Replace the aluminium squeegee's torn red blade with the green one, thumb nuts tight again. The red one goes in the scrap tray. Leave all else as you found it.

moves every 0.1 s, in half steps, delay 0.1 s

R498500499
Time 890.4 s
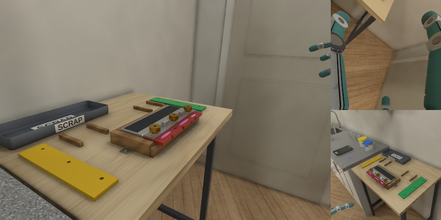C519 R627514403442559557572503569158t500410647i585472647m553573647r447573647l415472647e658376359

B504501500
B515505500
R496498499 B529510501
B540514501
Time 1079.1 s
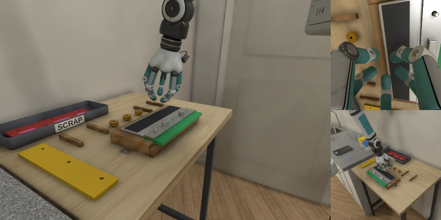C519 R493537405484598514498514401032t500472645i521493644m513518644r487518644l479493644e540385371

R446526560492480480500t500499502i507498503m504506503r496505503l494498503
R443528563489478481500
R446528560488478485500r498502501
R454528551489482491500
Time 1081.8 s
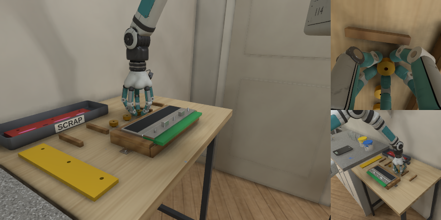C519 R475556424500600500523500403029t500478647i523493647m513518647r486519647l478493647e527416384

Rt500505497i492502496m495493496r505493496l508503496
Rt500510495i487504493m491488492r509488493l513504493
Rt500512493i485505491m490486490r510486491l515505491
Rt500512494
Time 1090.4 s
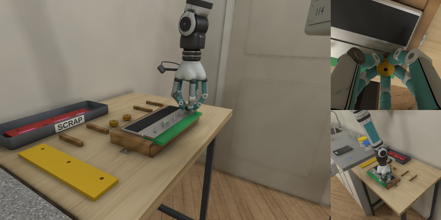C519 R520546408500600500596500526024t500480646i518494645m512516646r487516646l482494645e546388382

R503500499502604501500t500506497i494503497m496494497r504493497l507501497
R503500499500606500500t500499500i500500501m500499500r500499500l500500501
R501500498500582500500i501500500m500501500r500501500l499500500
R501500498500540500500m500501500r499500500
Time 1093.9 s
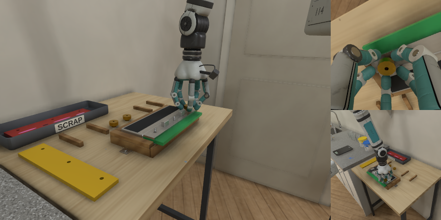C519 R520545408500600500403500523037t500473647i525492646m515522647r485522647l475492646e546388382

R503498499500394500500
R503498499500394500500
R501498498500396500500
R500498500500396500500
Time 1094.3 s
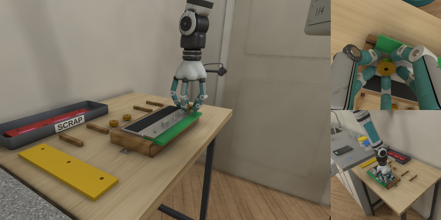C519 R520545408500600500421500438037t500473647i525492646m515522647r485522647l475492646e546388382

R500498500500396500500
R503500499500396500500
R503500499500394500500t500502500m500498500r500499500
R503498499500394500500t500505500i496501500m497496500r502496500l504501500
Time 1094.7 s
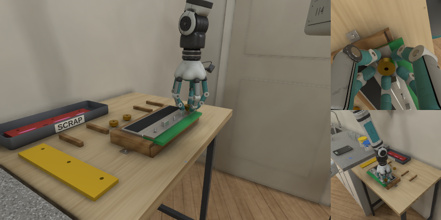C519 R520545408500600500479500402037t500473647i525492646m515522647r485522647l475492646e546388382

R501498498500396500500t500506500m497495500r503496500
R501498498500424500500t500505500i496501500m497495500r503496500l504501500
R503498499500466500500i495501500r503497500l505502500
R503498499500520500500t500505497i494502497m495493496r504495497l506502497
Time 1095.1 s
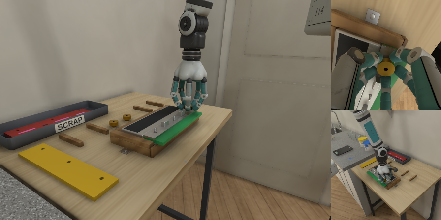C519 R520545408500600500548500412028t500479647i522493646m513518647r487518647l478493646e546388382

R503498499500572500500t500509495i489504494m492489492r507490493l511504494
R501498498500598500500t500507496i493502496m493492494r505492495l508502495
R501498498500604500500t500507496
R503496499500606500500t500511495i489503494m490488492r508488493l512504494
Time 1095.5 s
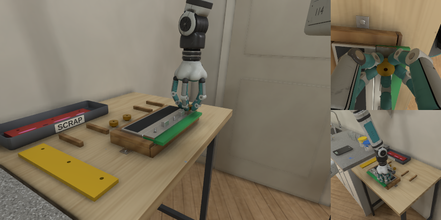C519 R520546408501600500499500400024t500480646i518494645m513516646r488517646l480493645e546388382

R502496501502606501500t500512493i487504492m488486490r509487491l514505492
R500496500502606501500
R500496500500604500500r509486491l514504492
R503496499500604500500
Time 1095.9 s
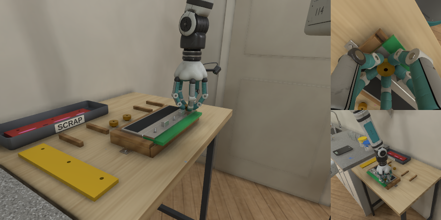C519 R520546408500600500428500431023t500481646i518494645m512516646r489516646l481494645e546388382

R503496499500606500500
R503496499500606500500
R502496501500604500500
R502496501500604500500
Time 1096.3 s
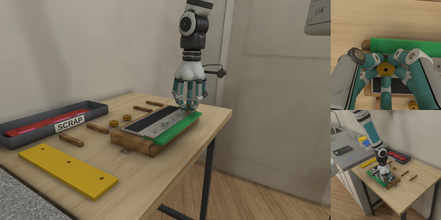C519 R520546408500600500400500494023t500481646i518494645m512516646r489516646l481493645e546388382

R502496501500604500500
R503496499500604500500
R503496499500606500500
R503496499500606500500
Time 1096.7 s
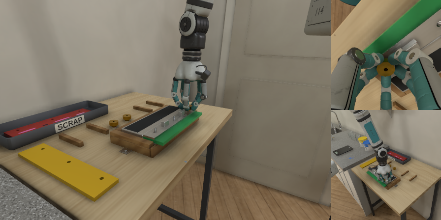C519 R520546408500600500432500574023t500481646i518494645m513516646r489516645l481493645e546388382

R503496499500604500500i488503493m487487490
R503496499500604500500
R503496499500606500500
R503496499500606500500
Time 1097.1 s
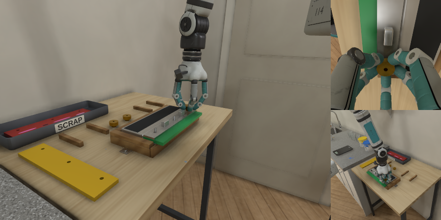C519 R520546408500600500506500600023t500480646i518494645m512516646r489516645l481493645e546388382

R503496499500604500500
R503496499500604500500
R503496499500604500500
R503496499500606500500t500512494i488503494l513506493
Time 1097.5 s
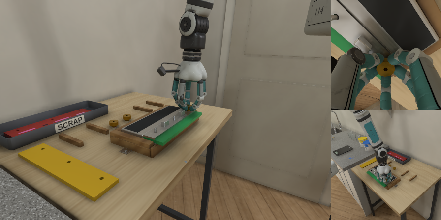C519 R520546408500600500575500566023t500480646i518494645m512516646r489516645l481493645e546388382

R503496499500606500500
R503496499500604500500
R501496498500604500500t500507497i493502497m493493495r505493496l508503496
R501496498500606500500t500501500i499500500m499499500r501499500l501500500
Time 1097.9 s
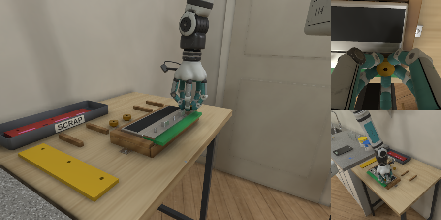C519 R520546408500600500600500493023t500480646i518494645m512516646r488516645l481493645e546388382

R501496498500588500500t500499500i501500500m500501500r499500500l500499500
R501498498500548500500r499500500l499500500
R501498498t500499499i501500499m500500499r499500499l499500499
Rm500501499r499501499l499500499
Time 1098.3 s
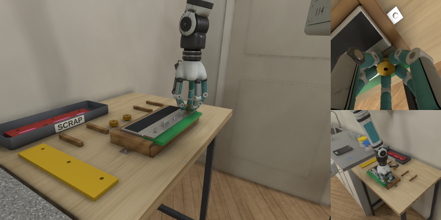C519 R520546408500600500583500444027t500478646i520493645m514517647r488518646l479493646e546388382

Rt500497499i503499499m501502499r498502499l497499499
Ri502499500l498499500
R503498499500496500500t500498500l499499500
R503498499500464500500t500499501i501500501m501502501r499501501l499500501
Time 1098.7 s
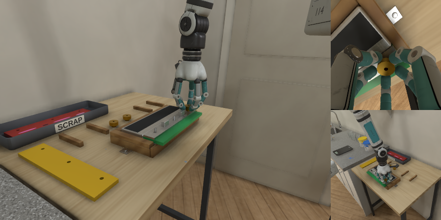C519 R520545408500600500583500445032t500476645i522493644m514519646r486519645l477492645e546388382

R503498499500424500500t500499501i502500501r499501501l498500501
R501498498500402500500t500499501i502499501m501502501r499502501l498500501
R501498498500396500500t500499500i502499501
R503498499500394500500t500499500
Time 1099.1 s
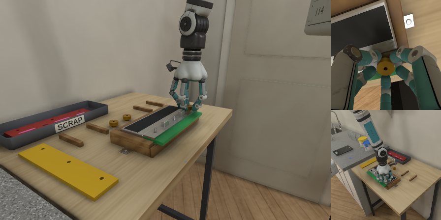C519 R520545408500600500600500499035t500475646i523492646m515521647r485521646l476492646e546388382

R503500499500394500500
R503500499500396500500
R501498498500396500500
R501498498500396500500
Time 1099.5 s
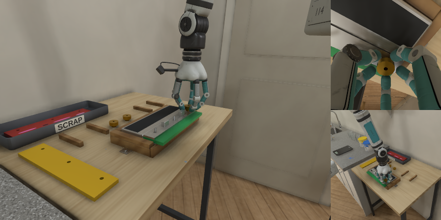C519 R520546408500600500570500571036t500474646i524492646m516521647r485521646l476492646e546388382

R501498498499396502500
R503498499499394502500
R502498501500394500500
R502498501500396500500
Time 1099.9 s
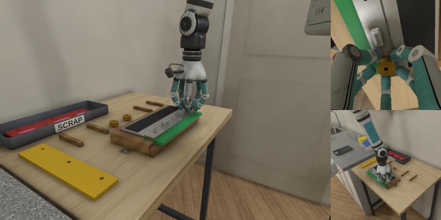C519 R520545408500600500498500600036t500474646i524492646m516521647r485521646l476492646e546388382

R501498498500396500500
R501498498500396500500
R501498498500394500500
R503500499500394500500
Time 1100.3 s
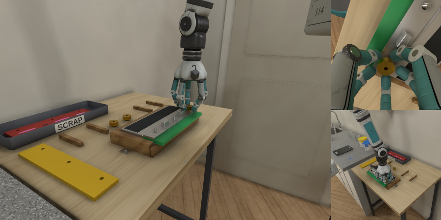C519 R520545408500600500427500569036t500474646i524492646m516521647r485521646l476492646e546388382

R503500499500396500500
R501498498500396500500
R501498498500396500500
R503498499500396500500
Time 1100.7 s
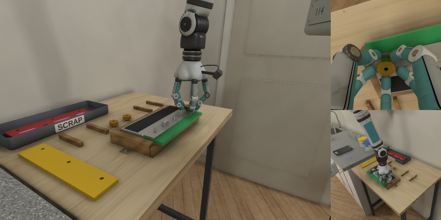C519 R520545408500600500400500496036t500474646i524492646m516521647r485521646l476492646e546388382

R503498499500396500500
R501498498500394500500
R501498498500394500500
R502498501500396500500
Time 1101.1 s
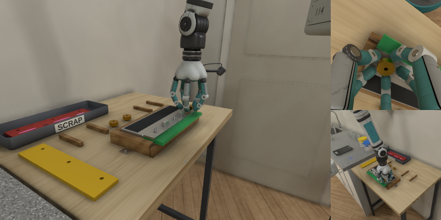C519 R520545408500600500433500426036t500474646i524492646m516521647r485521646l476492646e546388382

R502498501500396500500
R501500498500396500500
R502500497499396502500t500503500i498501500m498497500r501498500l502501500
R503498499499394502500t500505500i496501500m497496500r502497500l503501500
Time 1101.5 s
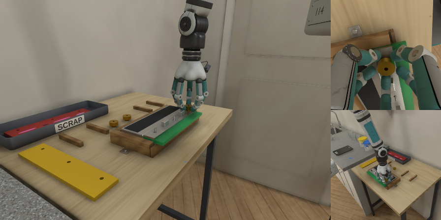C519 R520546408501600500496500400036t500474646i524492646m516521647r485521646l476492646e545388382

R503498499500414500500m497496500r502497501l504501501
R501498498500456500500t500504500i496501500m497496499r503497500l504501500
R501498498500508500500t500501500i499501500m499498499r501499500l501500500
R503498499500562500500t500505498i493503497m495494497r504494497l506502497
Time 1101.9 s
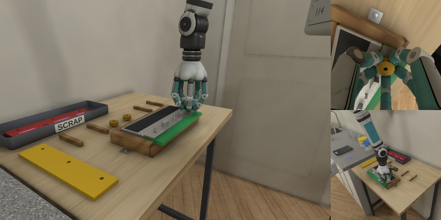C519 R520546408500600500551499414027t500479647i521493646m513517647r487518647l479493647e546388382

R503498499500594500500t500508496i489504494m492490494r507490494l511504494
R501498498500604500500t500510495i487504493m490489492r508489493l514504492
R501498498500606500500t500511494i486504492m489488491r509488492l516504491
R501498498500606500500t500511494i486504492m488487491r509488492l516504491
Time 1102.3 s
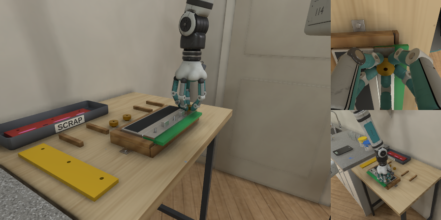C519 R520546408500600499485499401023t500480646i519494645m512515646r489516645l480494646e546388382

R502496501501604498500m488488491
R502496501501604498500i486504492
R501496498502604501500
R503496499502606501500
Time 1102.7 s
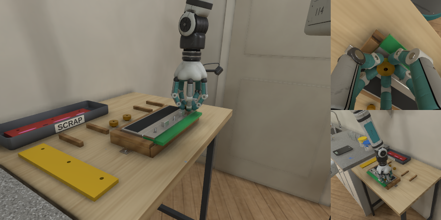C519 R520546408500600500419500441023t500481646i519494645m512515646r489516645l480494645e546388382

R502496501500606500500
R502496501500604500500
R502496501500604500500
R503496499500606500500
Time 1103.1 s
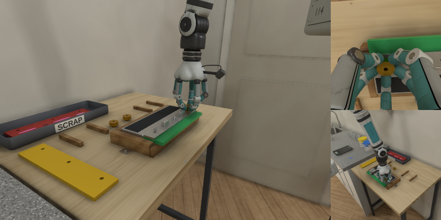C519 R520546408500600500401500517023t500481646i519494645m512515646r489516645l480494645e546388382

R503496499500606500500m487489491r508488492
R503496499500604500500
R503496499500604500500
R503496499500606500500
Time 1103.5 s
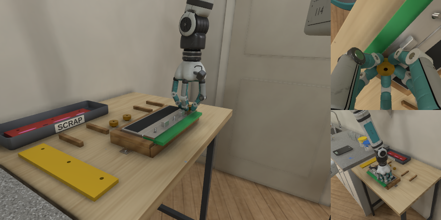C519 R520546408500600500443500582023t500481646i519494645m512515646r489516645l480494645e546388382

R503496499500606500500
R503496499500604500500
R503496499500604500500i485503492m486489490
R503496499500604500500
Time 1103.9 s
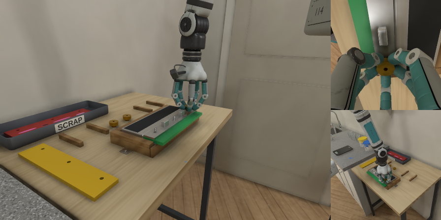C519 R520546408500600500519500598023t500481646i519494645m512515646r489516645l480493645e546388382

R503496499500606500500
R503496499500606500500
R503496499500604500500
R501496498500604500500
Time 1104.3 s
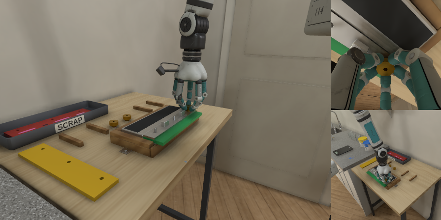C519 R520546408500600500578500563022t500480646i518494645m511515645r488516645l480493646e546388382

R501496498500606500500
R501496498500606500500t500508496i490501495m491492494r507492495l512503494
R501496498500604500500t500502499i497500499m497498499r502498499l503501499
R501496498501596498500t500499500i501500500m500501500r499500500l499500500
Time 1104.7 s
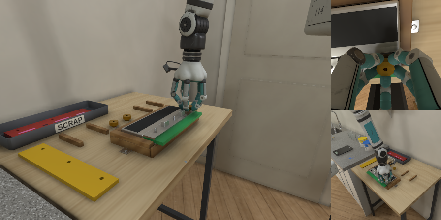C519 R520546408500600500598500478023t500480646i518494645m512515646r488516646l480493646e546388382

R501498498501560498500r499500500
R501498498500522500500t500499499m500501499r499500499
Ri501500499r499500499l499499499
Rt500497500i503499500m501502500r498502500l497498500
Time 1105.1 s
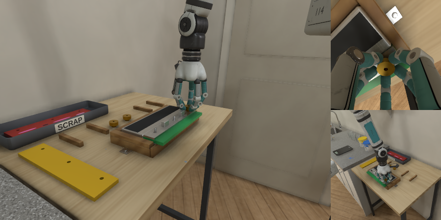C519 R520546408500600500583500444027t500479646i520494646m513517646r487517646l478493646e545388382

Ri503499500m501502500
Ri502499500l499499500
Rt500498500i501499500m501502500
R501498498t500498501i501499501r499502501l499500501
Ri502499501m501502501
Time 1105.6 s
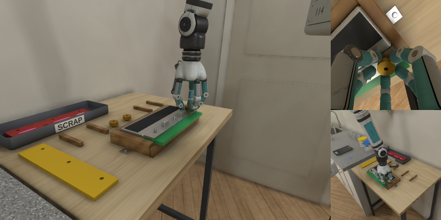C519 R520546408500600500583499445034t500475646i523492646m515520646r485520646l476491646e545388382

hold
Rt500499500r500501500
Rr500501500
R503498499500476500500m500501500
R503498499500434500500
R501498498500406500500
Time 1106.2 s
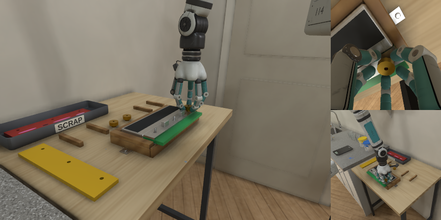C519 R520546408501600500590499457036t500473646i525492646m515521647r485521647l475491647e545388382

R501498498499396502500
R503498499499396502500
R503500499500396500500l499500500
R501500498500396500500
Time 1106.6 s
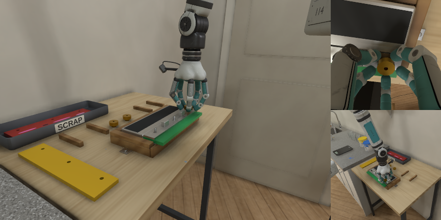C519 R520546408500600500595500533037t500473646i525492646m515521647r485521647l476492647e546388382

R501498498500394500500
R502498501499394502500
R503498499499396502500
R503498499500396500500
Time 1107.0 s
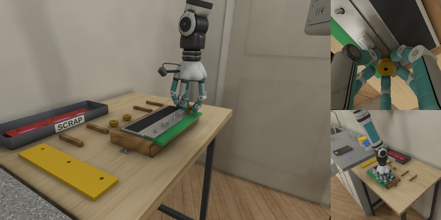C519 R520546408500600500542500591037t500473646i525492646m515521647r485521647l475491647e546388382

R501498498500396500500
R500498500500396500500
R501498498500394500500
R501498498499394502500
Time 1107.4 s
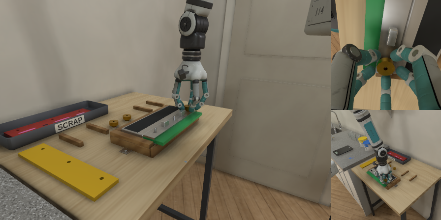C519 R520546408500600500465500594037t500473646i525492646m515521647r485521647l475491647e545388382

R503498499499396502500
R503500499500396500500i501500501
R501500498500396500500
R501498498500394500500
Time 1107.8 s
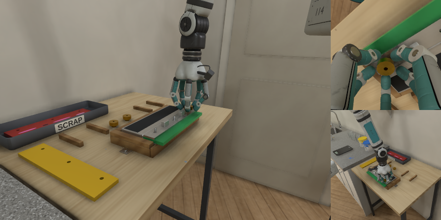C519 R520546408500600500405500532037t500473646i525492647m515521647r485521647l475491647e546388382

R503498499500394500500
R503498499500396500500
R500498500500396500500
R501498498500396500500m501500500
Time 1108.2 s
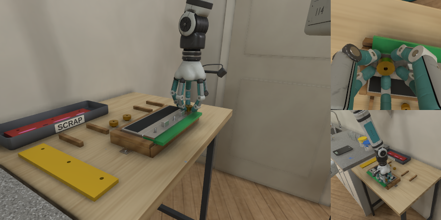C519 R520546408500600500411500454036t500473646i526492647m515521647r485521647l475491647e546388382

R501498498500396500500
R503498499499394502500
R503498499499394502500
R503500499502396501500
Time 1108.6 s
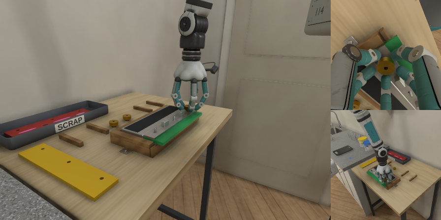C519 R520546408500600499462499408037t500473646i526492647m516521647r485521647l475491647e546388382

R501500498502396501500t500502500i497501500m499498500r502498500l502501500
R501498498500396500500t500505500i494502500m497496500r503496500l505502500
R501498498500406500500
R503498499500444500500t500505500i495501499m497496500r503496500l505502500
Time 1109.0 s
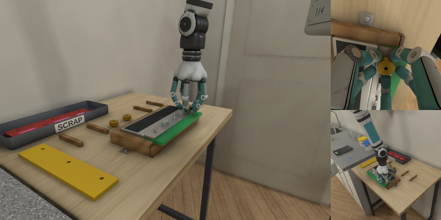C519 R520546408500600500545500411029t500477646i522493647m514518647r487518647l478493647e545388382

R503498499500490500500t500501499i496501497m498498498r502497498l503501498
R501498498500546500500t500505497i491503495m495494496r505493496l507502496
R501498498500588500500t500508496i487504493m493491494r508490493l511503494
R502498501500602500500t500508496i487506493l511503494
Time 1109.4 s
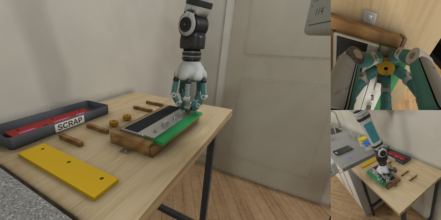C519 R520546408500600500520500402024t500479646i520493646m512516645r488516646l481494645e545388382

R502498501500604500500t500509495i485507492m492490493r508488492l513503493
R501496498500606500500t500509495i484507491m491488492r509487491l515503492
R501496498500606500500
R501496498500604500500l514503492
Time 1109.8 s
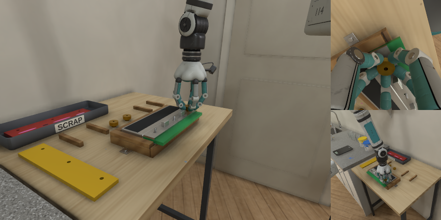C519 R520546408500600499453500412023t500480645i519493646m512515645r488516645l482494645e545388382

R501496498500604500500i484508490
R501496498500606500500
R501496498501606498500
R503496499501604498500
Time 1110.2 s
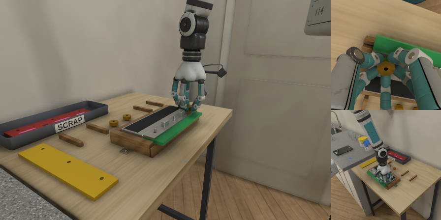C519 R520546408500600499404500472023t500480645i519493646m511515645r488516645l482494645e546388382

R501496498502604501500i485509491m492489493
R501496498502606501500
R501496498500606500500
R502496501500604500500
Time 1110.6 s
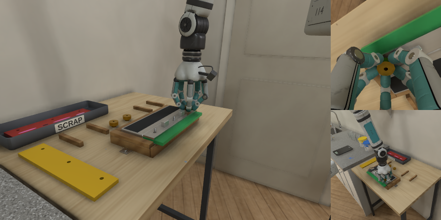C519 R520546408500600500413500549023t500480645i519493646m511516645r488516645l481494645e545388382

R502496501500604500500r510488491l514502492
R501496498500606500500
R501496498500606500500
R501496498500604500500
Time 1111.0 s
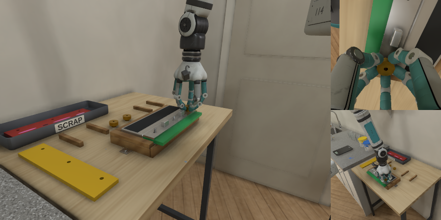C519 R520546408500600500474500597023t500480645i519493646m511516645r488516645l482494645e545388382

R501496498502604501500
R503496499502606501500
R503496499500606500500
R501496498500604500500
